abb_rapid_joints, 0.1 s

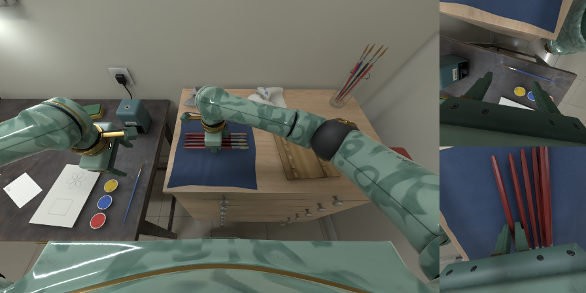R joints 68 7 -78 84 99 -116 22, 448 19 843, -1 0 -100, 100 -1 -1, 10. L joints 50 69 -55 138 97 -109 8, 365 279 913, 18 0 -98, -98 0 -18, 79. Torso joints 317. Base. Head 0 58. Camera 143 0 1338, 53 0 -85, 0 -100 0
T_ROB_R: MoveAbsJ [67.5,6.7,-77.6,84.4,98.7,-116.3,22.4], vmax, fine, tool0;
T_ROB_R: g_MoveTo 10.2;
T_ROB_L: MoveAbsJ [49.7,68.7,-55.3,137.7,96.5,-108.7,7.7], vmax, fine, tool0;
T_ROB_L: g_MoveTo 79.0;
Set_torso [317.3];
Set_base [0.0,0.0,0.0];
Set_head [0.0,58.0];

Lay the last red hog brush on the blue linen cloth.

T_ROB_R: MoveAbsJ [67.2,6.3,-77.4,83.2,97.7,-115.6,21.1], vmax, fine, tool0;
T_ROB_R: g_MoveTo 8.2;
T_ROB_L: MoveAbsJ [49.7,68.6,-55.3,137.7,96.6,-108.7,7.8], vmax, fine, tool0;
Set_base [0.0,-0.1,0.0];
